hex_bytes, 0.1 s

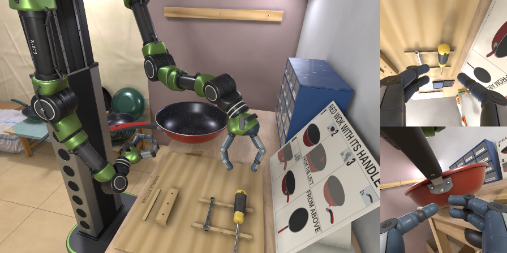R -136 528 834, 78 -35 51, 60 24 -76, 16, tips 0 -17 129, 12 16 130, -12 15 130. L 155 428 538, -3 84 -54, 95 -14 -27, 50, tips 0 34 145, 12 -33 146, -12 -33 146. Base. Camera 1439, 1 49 87, 100 -2 0

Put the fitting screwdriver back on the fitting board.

7A47FB7C47F07A276DCBE8007D480080082F8018008317FF8008008008008008009A7800800800800800800800800800800800800
